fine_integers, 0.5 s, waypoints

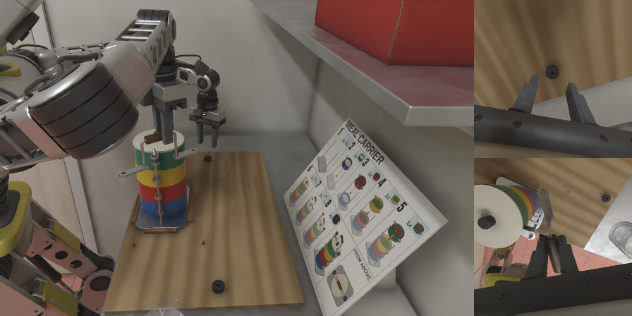R 351 -162 291, 1 0 -100, 33 -94 0, 17. L 538 168 87, 0 0 -100, -66 75 0, 42. Base. Camera 262 -791 599, 32 81 -50, 94 -35 4
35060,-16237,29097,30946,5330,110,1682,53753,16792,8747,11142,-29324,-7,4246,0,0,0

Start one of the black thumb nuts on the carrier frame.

34886,-9802,32879,29334,11218,34,0,53756,16798,8747,11142,-29323,0,4246,2,0,0
